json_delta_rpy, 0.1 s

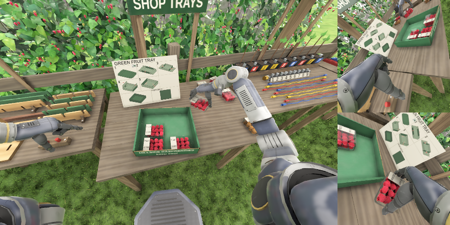R 577 -239 123, 1 -1 -100, 67 74 0, 96, tips 14 -17 121, 22 108 123, 4 107 125, -12 106 121, -28 102 104. L 377 388 163, 10 -10 -99, -70 70 -14, 72, tips 15 12 123, 15 -105 124, 6 -44 75, -10 -40 67, -22 -39 60. Base. Head -6 49. Camera 111 -7 580, 66 -7 -75, -10 -100 0

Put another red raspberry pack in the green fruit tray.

{"right": {"position": {"x": -12.5, "y": 14.4, "z": -0.2}, "rotation": {"roll": -0.2, "pitch": -0.1, "yaw": 4.3}, "grip": 0.98}}
